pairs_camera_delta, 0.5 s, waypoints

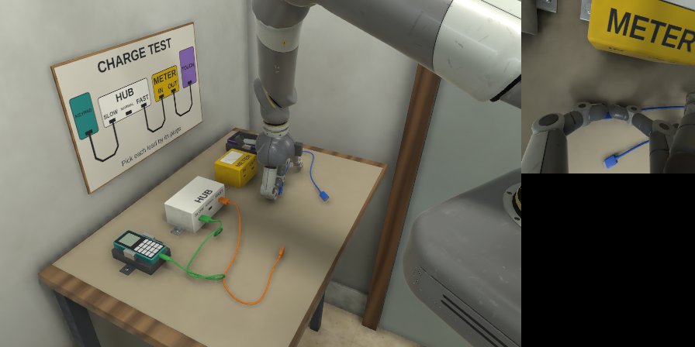R 40 43 1018, 2 82 58, 34 -55 76, 3, tips 0 -15 158, 30 125 157, 0 12 160, -30 121 160. Base. Camera 591, 0 -84 -54

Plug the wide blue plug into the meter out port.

position x=+42 y=+9 z=-13 rotation rx=+0.0 ry=+0.0 rz=+0.1 grip=+1 thumb thumb_x=+0 thumb_y=+0 thumb_z=+0 index index_x=+0 index_y=+1 index_z=+0 middle middle_x=+0 middle_y=+0 middle_z=+1 ring ring_x=+0 ring_y=+4 ring_z=-4 | base forward=+0 left=+0 turn_left=+0.0
